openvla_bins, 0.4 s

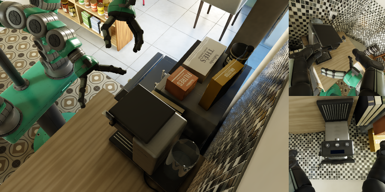R -141 -19 800, 61 76 20, 65 -63 43, 126, tips 0 -101 126, 12 102 129, -12 102 129. L -68 -164 692, 5 100 -9, -87 0 -49, 80, tips 0 49 146, 12 -48 147, -12 -48 147. Camera 900, 5 -53 -85

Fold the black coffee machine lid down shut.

127 127 128 128 128 128 255 128 128 128 128 128 128 128 128 128 128 126 129 128 128 128 164 128 128 128 128 128 128 128 128 128
